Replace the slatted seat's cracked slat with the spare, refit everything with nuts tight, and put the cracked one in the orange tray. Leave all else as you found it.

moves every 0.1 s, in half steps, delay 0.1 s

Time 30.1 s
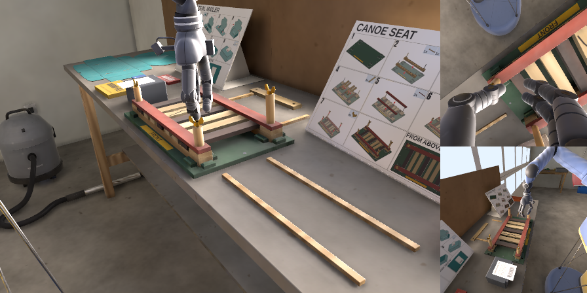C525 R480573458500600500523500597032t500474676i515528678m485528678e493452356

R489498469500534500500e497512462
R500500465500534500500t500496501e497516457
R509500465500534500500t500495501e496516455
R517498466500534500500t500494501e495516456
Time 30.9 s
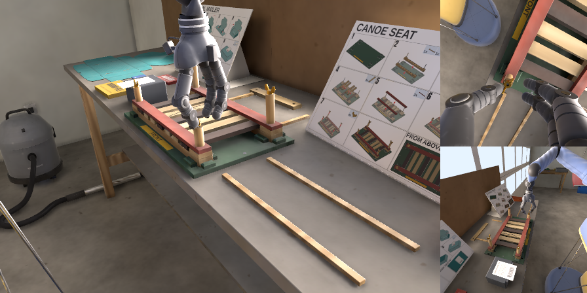C525 R485573447500600501564499576039t500467677i515528678m485528678e491456344

R527498507498530499500t500502500
R517498507500520500500t500503500
Rt500504499
Rt500505499
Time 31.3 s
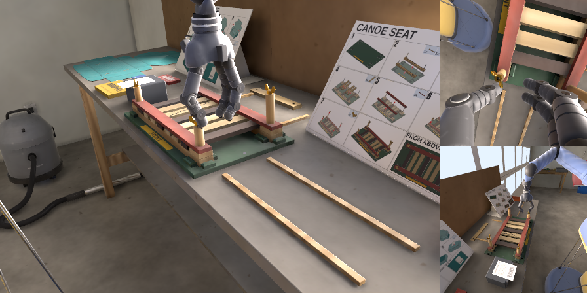C525 R491573448499600500577500564040t500466678i515528678m485528678e492458344

R497496503t500505499
Rt500506499
hold
hold
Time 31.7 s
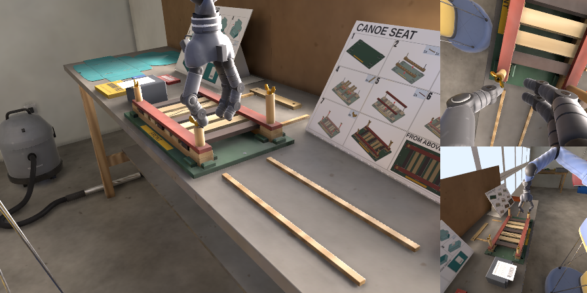C525 R490573448500600500577500564037t500468677i515528678m485528678e492458344

R489498495t500505498
R479498489e495500487
R472498484
R470498483t500499500
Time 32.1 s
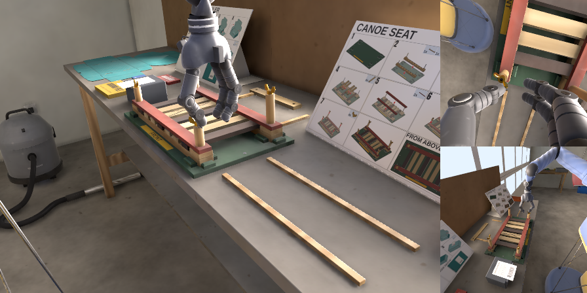C525 R487573446500600500577500564032t500473675i515528678m485528678e491457342

R481500489t500497501
hold
R497498501
hold
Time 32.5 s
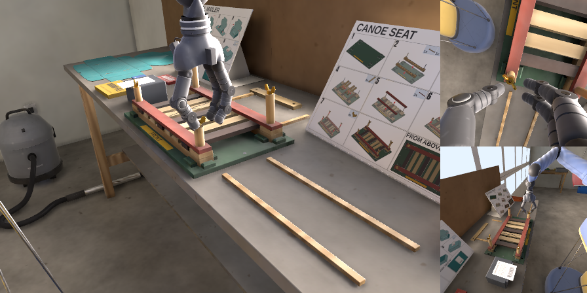C525 R485573444500600500577500564035t500471676i515528678m485528678e491458341

hold
hold
R497496501500504500500t500504500i500496500m500496500
R499498502500508500500
Rt500505500i500496500m500495500
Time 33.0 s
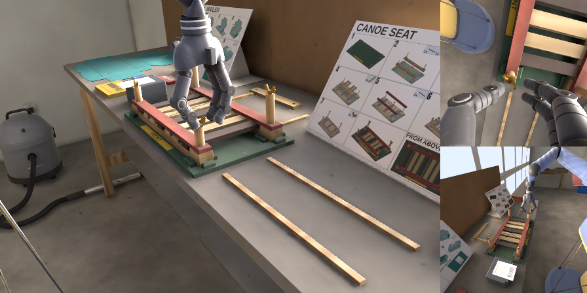C525 R485573444500600500579500562030t500473676i515526678m485526678e491458341

Rt500504500i500496500m500496500
Rt500504500i500496500m500496500
Rt500504500i500496500m500496500
Rt500504500i500496500m500496500
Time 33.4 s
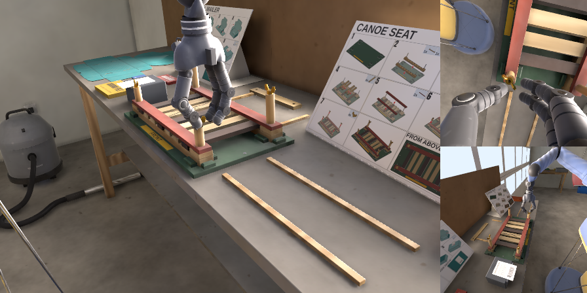C525 R485573444500600500579500561020t500478676i515521678m485521678e491458341

Rt500504500i500496500m500496500
Rt500504500i500496500m500496500
Rt500504500i500496500m500495500
Rt500504500i500496500m500495500
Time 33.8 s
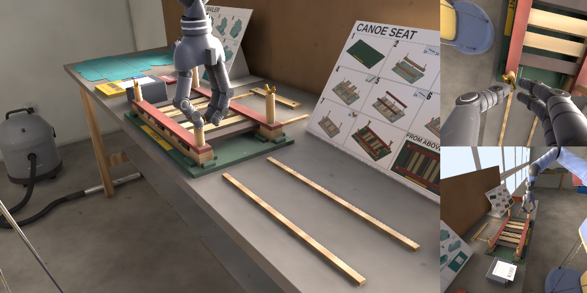C525 R485573444500600500579500561011t500483676i515517678m485516678e491458341

Rt500504500i500496500m500495500
Rt500505500i500495500m500495500
R497496501t500505500i500495500m500495500
Rt500505500i500495500m500495500
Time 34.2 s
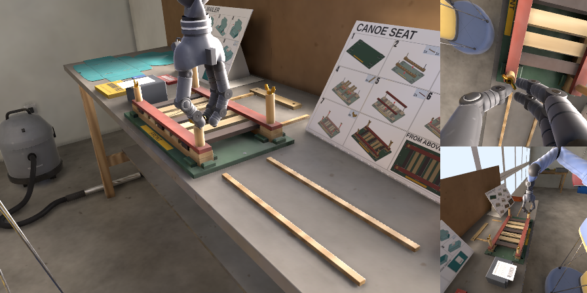C525 R485573444500600500579500561002t500487677i515512678m485511678e491458341

Rt500505500i500495500
R497498501t500505498i500497499m500497499
R497498501500496500500t500512494i500492496m500492496
R498498506500476500500t500518491i500487494m500488494
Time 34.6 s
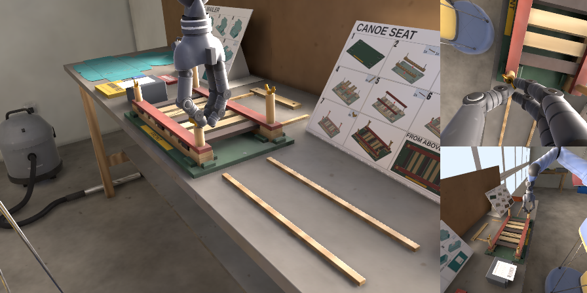C525 R485573444500600500579500562000t500491677i515508678m485506678e491458341

R498498510500452500500t500512494i500491496m500492496e501496507
R498496514501426498500t500512494i500490496m500492497e499490513
R497496516501410498500t500514492i500488494m500490495e501492513
R495496517500398500500t500515492i500487494e502492516
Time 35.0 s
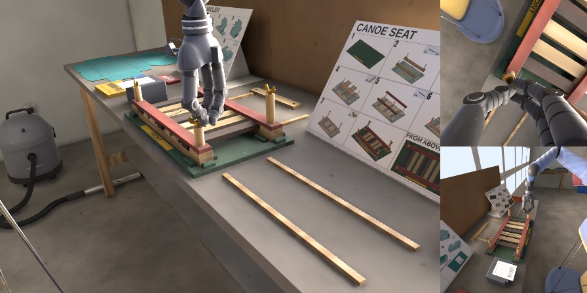C525 R486573446500600500549500587000t500493675i515508677m485504676e491456343

R492496518500396500500t500516492i500486494m500490495e502492516
R489496515500396500500e501492513
R486496513500394500500e500490511
R484496511500396500500t500515492e498488510
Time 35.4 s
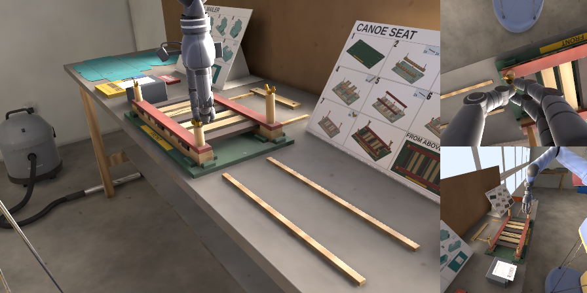C525 R484573450500600500467500595000t500493675i515508677m485503676e491453348

R483496510500394500500m500490495e499490508
R482496505502394501500e498496506
R481496503500396500500i500486493e499496502
R481496498500396500500e496492498
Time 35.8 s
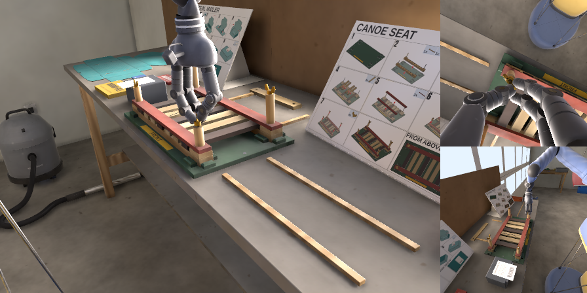C525 R481573451500600500411500546000t500493675i515508677m485503676e490451350

R480496496500396500500e495492496
R482496492500396500500e495492491
R484496491500398500500e495494491
R487496490500400500500e495496487
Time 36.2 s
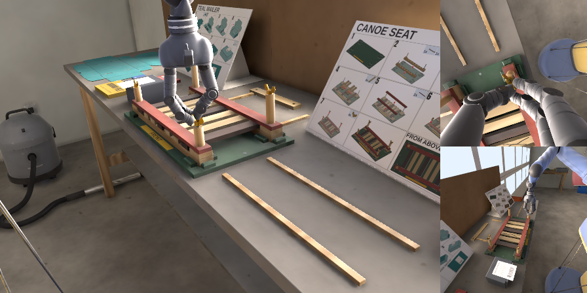C525 R478573450500600500402500482000t500494675i515507677m485503676e489449350

R490498489500406500500e495498487
R491496490500422500500e496498485
R496492494500454500500e497500488
R498488499e498500490
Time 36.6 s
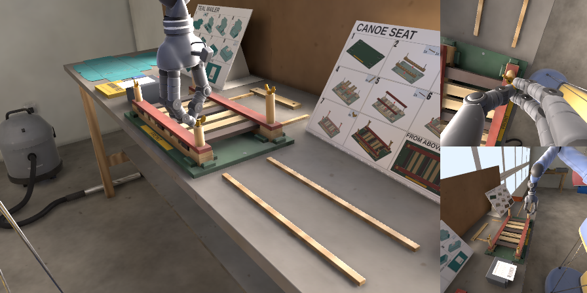C525 R476573448500600500430500429000t500494675i515507677m485503676e488447348

R499484502500498500500e497498492
R497484501t500509496i500490496m500494498e495496491
Rt500504498i500494497m500498499
R496494500
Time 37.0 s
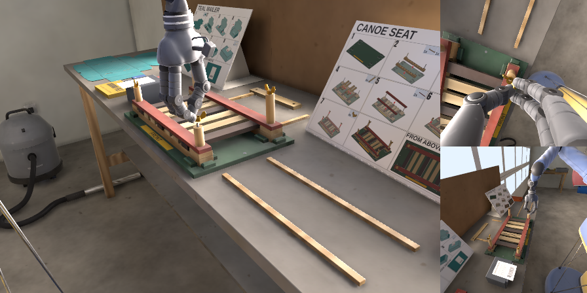C525 R477570447500600500432500427000t500493675i515508677m485504676e487446347

R497496501t500505498m500497499
hold
hold
R497494501
R503480499
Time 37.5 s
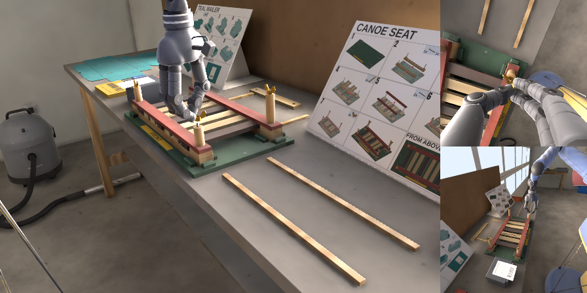C525 R477570448500600500432500427000t500492676i515508677m485504677e487445347

R511468496500504500500
R531474489500510500500
R552494481500514500500
R573522473500520500500e505530467
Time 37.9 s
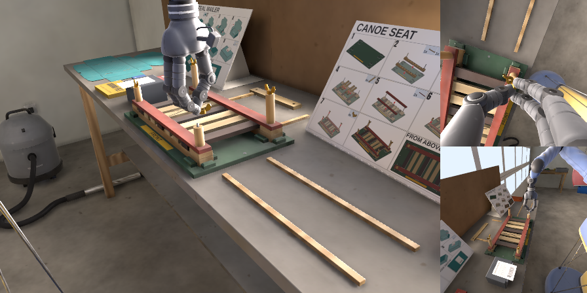C525 R481566446500600500428500430000t500492676i515508677m485504677e485445344

R585544469498524499500t500507497i500493497m500496498e512540472
R585568469499524497500t500509496i500491496m500495497e518550477
R575582472499520497500t500510496i500490496m500493497e522556484
R561584474499518497500t500512495i500488495m500492497e523556488
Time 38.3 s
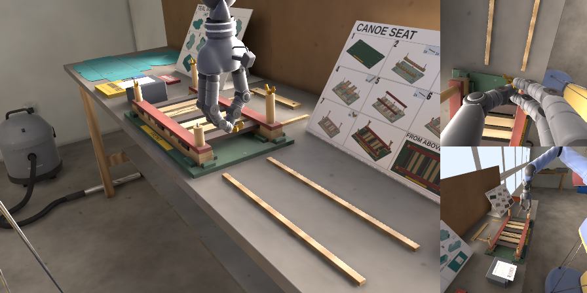C525 R501579439499600500417499444000t500493676i515508677m485504676e489455338

R550580480501516498500t500513493i500487494m500491496e520556493
R531568489501510498500t500515492i500485493m500489495e521560492
R513558495e521566492
R501544498e517552496
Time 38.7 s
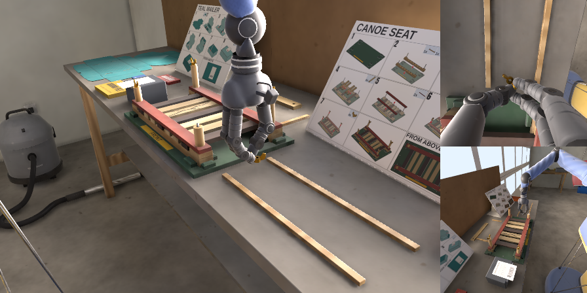C525 R509595436499600500413499450000t500494675i515508677m485503676e493467338

R497528501t500510496i500488495m500493497
R497512503t500504498i500492497m500497499
Rt500505498
Rt500506497m500496498
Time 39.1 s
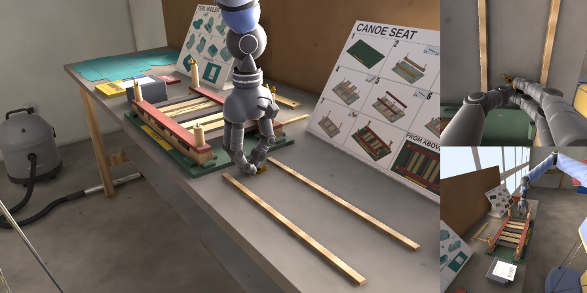C525 R509599436500600500413500450000t500493676i515508678m485503677e494470338

Rt500508496i500490495m500495497
Rt500507497i500492497m500495498
Rt500502499i500497499m500499499
Rt500499500i500501500m500501500
Rt500497500i500502500m500502500
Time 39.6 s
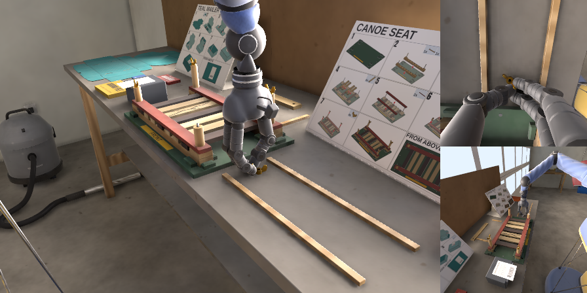C525 R509599436500600500413500450000t500492676i515508678m485504677e494470338

Rt500496500i500504500m500503500
Rt500495500i500505500m500505500
Rt500485501i500514501m500514501
Rt500477501i500524500m500521501
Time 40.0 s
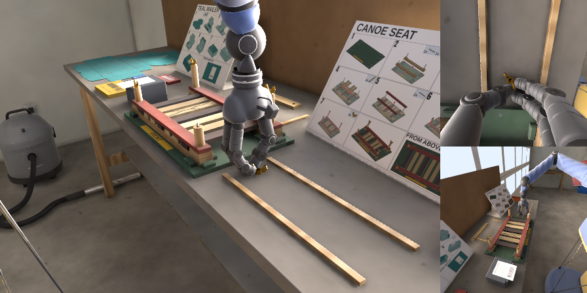C525 R509599436500600500413500450002t500487675i515513677m485510677e494470338

R497494501t500474501i500524500m500518501
R497472501t500479501i500520500m500511501
R498446504t500490501i500504501
R503424514t500504501i500495501
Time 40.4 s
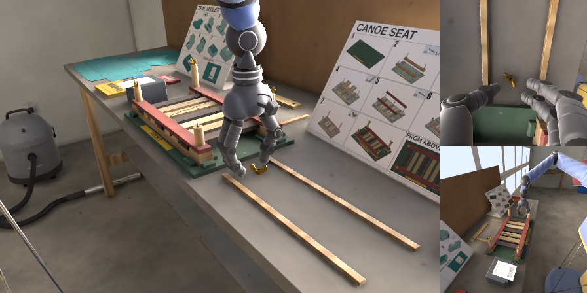C525 R509595436500600500413500450048t500462676i515537677m485527678e494469337

R510414528t500508500i500492500m500501500e491458516
R518406549t500508500i500494500e494450539
R528400567e497446558
R531398574498500499500e498448565
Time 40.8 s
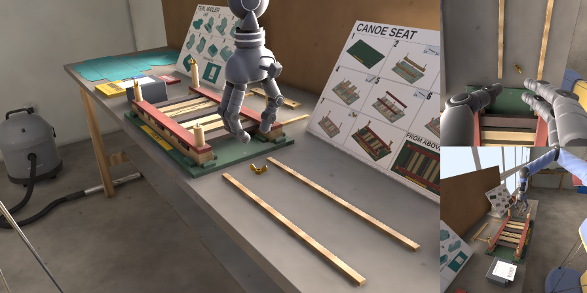C525 R513575445500600501413500450037t500469677i515529678m485528678e492458343

R531402574e497450566
R532414581e500456576
R533432584e503466584
R531460581e506482581
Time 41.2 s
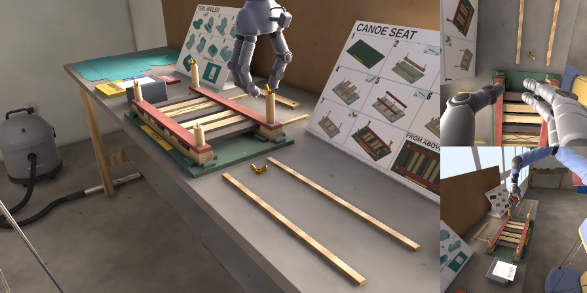C525 R520557461500600500413500450036t500470677i515529678m485528678e491447359

R525486568e508498567
R517514542e512512542
R507526520e513518521
R499522506
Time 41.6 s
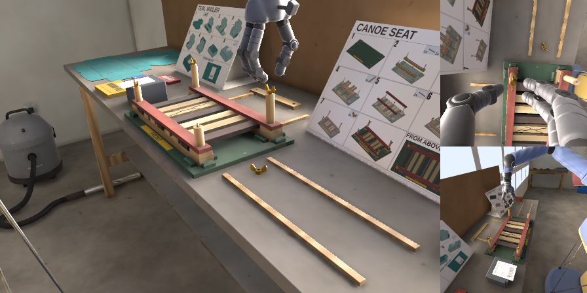C525 R524558471500600500413499450036t500470677i515529678m485528678e493448370

hold
hold
hold
hold
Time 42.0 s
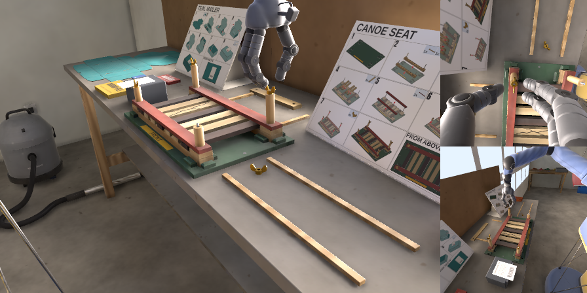C525 R524560472500600500413500450036t500470677i515529678m485528678e493448370

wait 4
R496496498
hold
hold
hold
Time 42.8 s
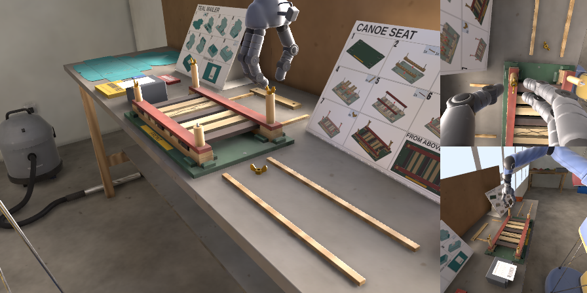C525 R524560471500600500413500450036t500470677i515529678m485528678e493448370

R496514498t500505500i500495500m500495500
R494530498
R494538498t500505500i500495500m500495500
R496532500t500505500i500495500m500495500
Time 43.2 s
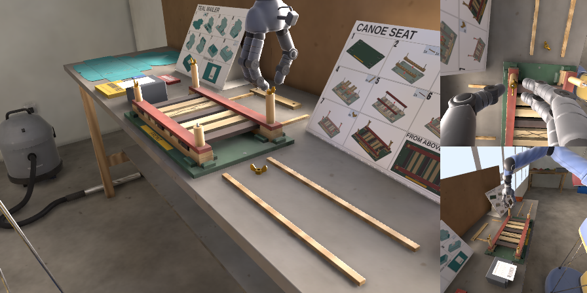C525 R524563471500600500413500450029t500474677i515525678m485525678e494450370

R497518501t500505500i500495500m500495500
Rt500505500i500495500m500495500
Rt500499500i500495500m500495500
R496496500t500499500i500495500m500495500
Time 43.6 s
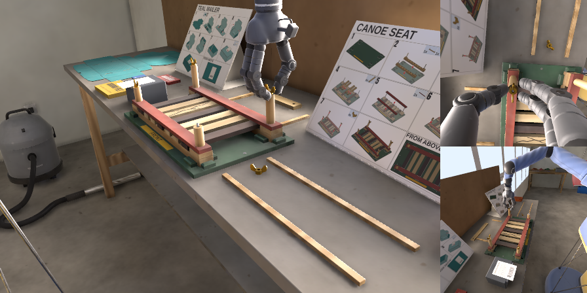C525 R524568471500600500413500450017t500479677i515519678m485519678e495453370

Ri500495500m500495500
Ri500495500m500495500
Ri500495500m500495500
R497498501500492500500i500495500m500495500
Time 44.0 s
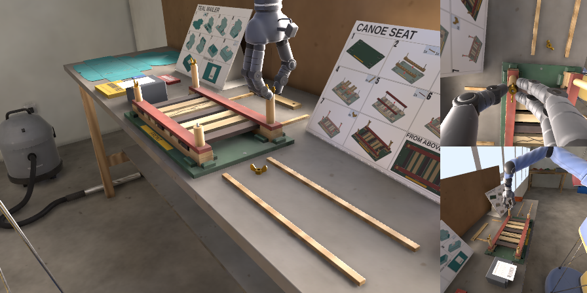C525 R524568471500600500413500450013t500478677i515513678m485513678e495453370

R497496501500462500500i500495500m500499500e496492505
R497496501500430500500t500503499i500499499m500498499
R497496501500414500500t500506498i500497498m500496498
R497498501500412500500t500507498i500494497m500495498e493484506
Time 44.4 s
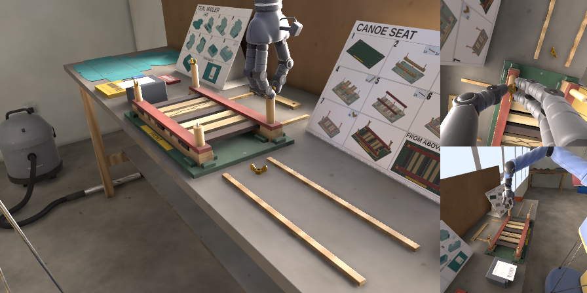C525 R524568471500600500435500424010t500478676i515512679m485510678e494450371

R497498501502410501500i500491496
R498496499500410500500t500506498i500490496m500496498e492480509
R497498501500410500500t500506498m500497499e501502503
R496498500500416500500t500507498i500490496m500497499e507512499
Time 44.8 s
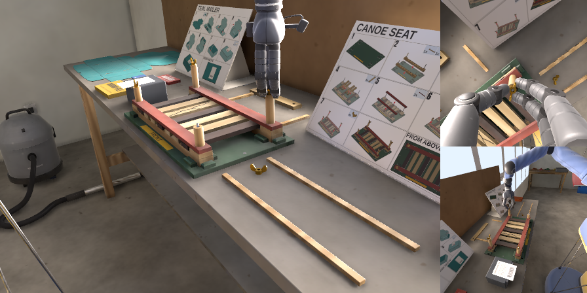C525 R524568471500600500493500400006t500481676i515511678m485507676e492446372

R497498501500446500500t500507498i500490496m500497499
R497498501t500508497i500489496m500497499
Rt500509497m500496499
Rt500510496i500488495
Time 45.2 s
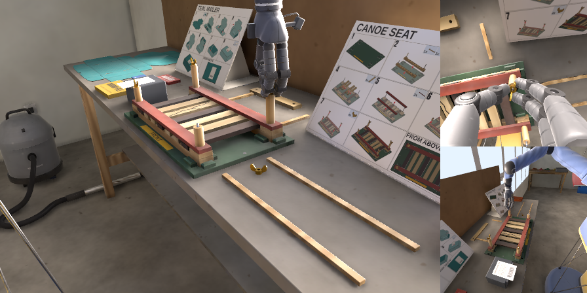C525 R524568471500600500525500403004t500482676i515511678m485506676e493447372

Rt500508497i500491496
Rt500502499i500497499m500499499
R497498501500498500500t500499500i500501500m500501500
Rt500498500i500502500m500503500
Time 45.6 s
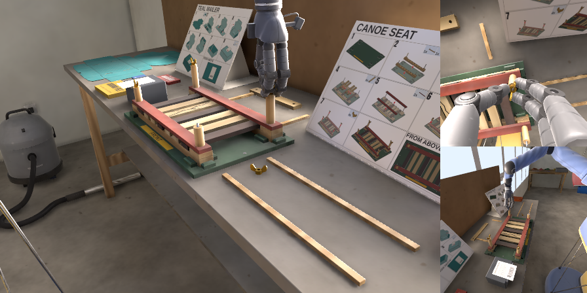C525 R524568471500600500525500403006t500481676i515512678m485506676e493447372

R497498501501500498500t500497500i500503500m500504500
Rt500496500i500504500m500505500
R496496498t500488500i500516499m500518501
R498490495i500514500m500518502
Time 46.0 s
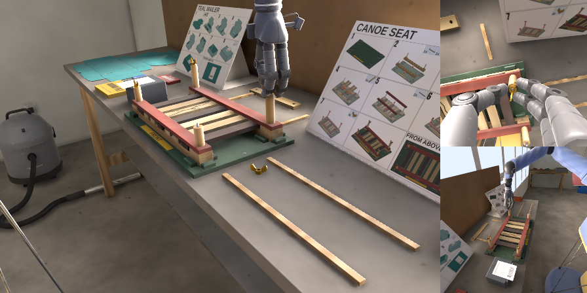C525 R524568471500600500525500403018t500475676i515518678m485514676e493447371

R496484489500502500500t500495501
R486486483500514500500m500507501
R473492477500528500500
R471496472500536500500t500501500
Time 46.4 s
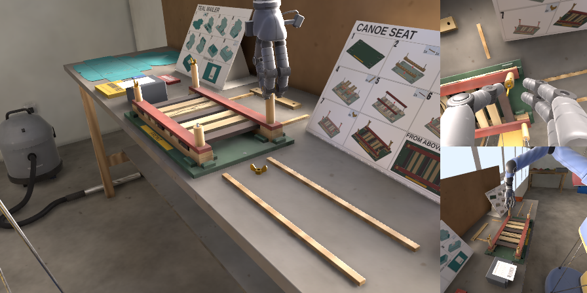C525 R522566468500600500519500402035t500469677i515528678m485527678e492447369

R476496470500536500500
R487496470500536500500
R495498472499536502500t500503499
R506498476499536502500
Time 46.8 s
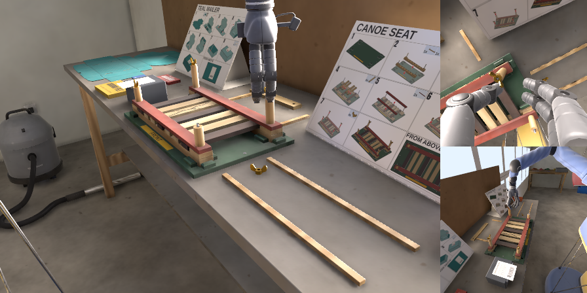C525 R519566462501600501493501400038t500468677i515528678m485528678e492449361

R513496484498536499500t500504499e502510490
R518496493498536499500e502506501
R520496504500538500500
R520498515500538500500
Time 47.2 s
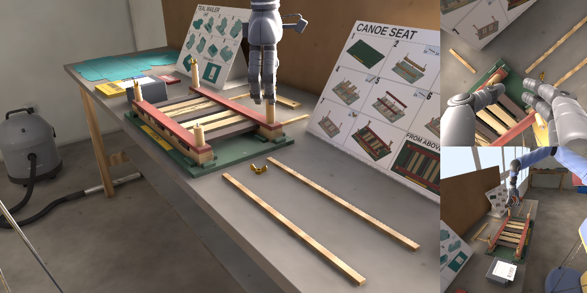C525 R522566459500600500464500407032t500473676i515528678m485528678e492451358

R516498524500536500500
R507498534498536499500t500497501
R499498539498536499500t500496501
R487496540500536500500t500495501
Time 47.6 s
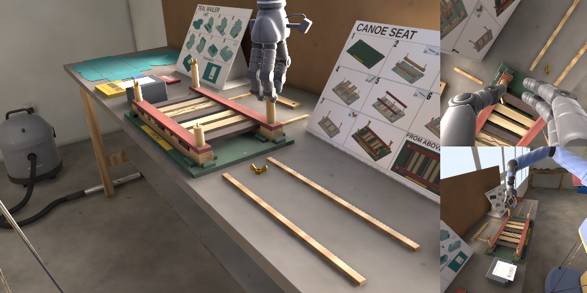C525 R524566464500600500441500419032t500474676i515528678m485528678e494453364

R477496538500536500500t500495501e507506529
R469498530500536500500t500496501e505504524
R463496525501536498500
R459496515501536498500t500499500
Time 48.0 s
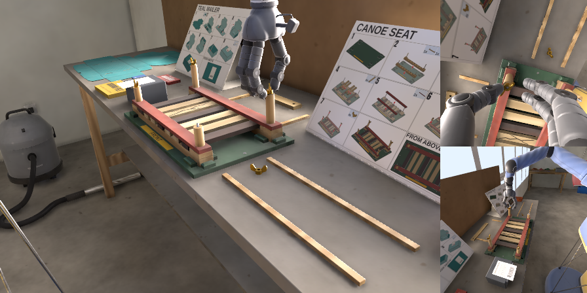C525 R519566471500600500421500438038t500467677i515528678m485528678e495453368

R461496505500534500500
R466498494499534502500t500502499
R472498488499536502500t500504499e496492489
R480498481500536500500t500506499e488478486
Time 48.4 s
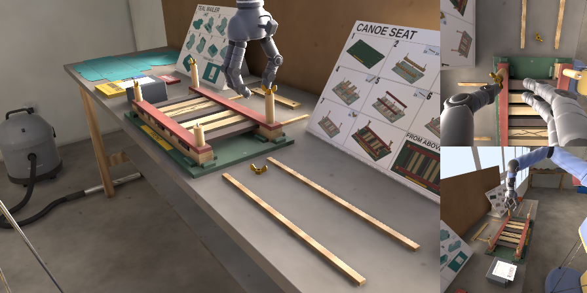C525 R513566470500600500408500460040t500465677i515528678m485528678e495453366

R491498476500536500500t500506499e492486483
R505498474499538502500t500505499
R515498480499538502500t500503500
R524498491500538500500t500501500
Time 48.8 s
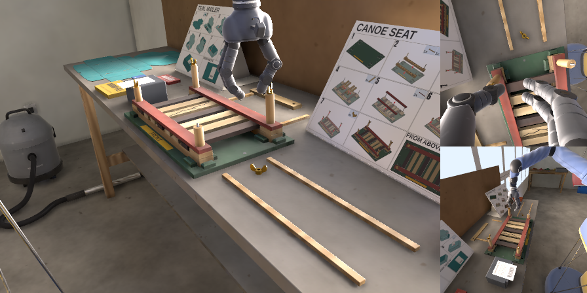C525 R512565467500600501402500482033t500473676i515528678m485528678e494451363

R528498501498536499500t500499501
R528498510498536499500t500497501
R526500520500536500500t500495501
R523498527500536500500t500494501e507508529
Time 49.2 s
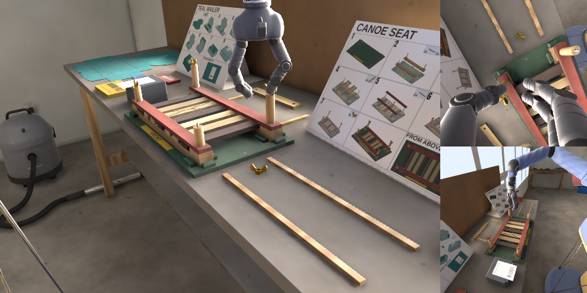C525 R519566467500600500401500511031t500474676i515528678m485528678e495454365

R517496536500536500500t500494501e506504537
R507496540501536498500e506504542
R498498540501536498500t500497501e502496540
R488496538501536498500e496484540
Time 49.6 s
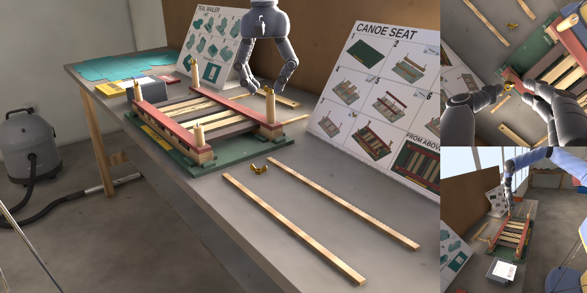C525 R522566475500600500407500537038t500467677i515528678m485528678e496453372

R481496533500536500500t500501500e497488532
R474496524500534500500t500503499
R472496514500534500500t500505499
R471496501500536500500t500506499
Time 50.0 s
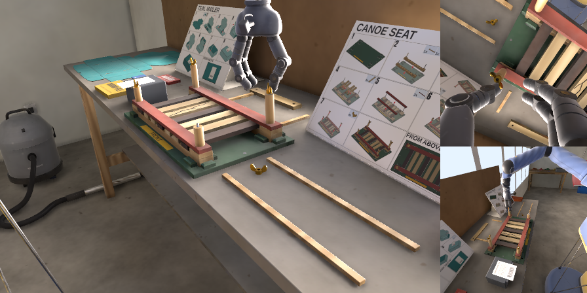C525 R518565480500600500418500557040t500465678i515528678m485528678e495451377

R473498491500538500500t500506499
R480500481500536500500
R490498474500536500500e501508477
R501498472499538502500e495494481
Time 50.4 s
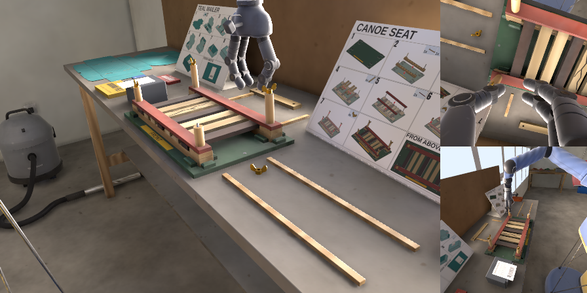C525 R515565478501600500435500576032t500473676i515528678m485528678e496453375

R511498474499538502500e491484485
R523500477500536500500t500496501e495494487
R532500481500536500500e501506487
R537500490500536500500t500495501
